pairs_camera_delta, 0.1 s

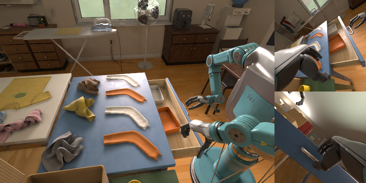R 368 106 1030, -81 52 26, -56 -59 -58, 36, tips 15 22 124, 21 73 125, 4 73 125. L 229 195 579, -1 78 63, 60 51 -62, 60, tips 15 -9 124, 21 -84 125, 4 -85 125. Base. Camera 785, 1 -78 -63

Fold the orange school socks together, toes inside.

R: position x=-3 y=-24 z=-23 rotation rx=+0.0 ry=-0.1 rz=+0.1 grip=+1 thumb thumb_x=+0 thumb_y=-1 thumb_z=+0 index index_x=+0 index_y=+0 index_z=+0 middle middle_x=+0 middle_y=+0 middle_z=+0 | L: position x=+0 y=+0 z=+0 grip=+1 thumb thumb_x=+0 thumb_y=+0 thumb_z=+0 index index_x=+0 index_y=-1 index_z=+0 middle middle_x=+0 middle_y=-1 middle_z=+0 | base forward=+0 left=+0 turn_left=+0.0
